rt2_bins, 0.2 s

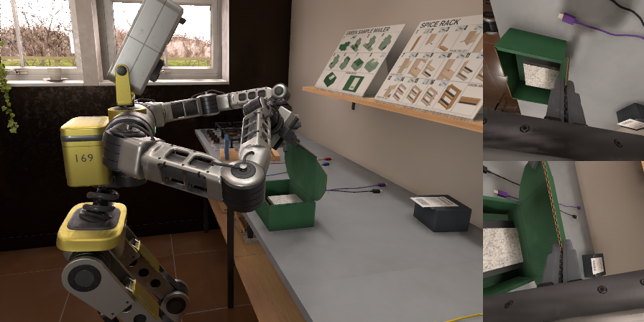R 523 -43 259, 69 49 -53, 60 1 80, 2. L 569 151 185, 1 -42 -91, 100 2 0, 2. Base. Camera 141 -1064 511, 20 94 -28, 98 -21 1

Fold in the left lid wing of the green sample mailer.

0 128 128 128 128 127 127 197 128 128 128 128 128 128 255 128 128 128
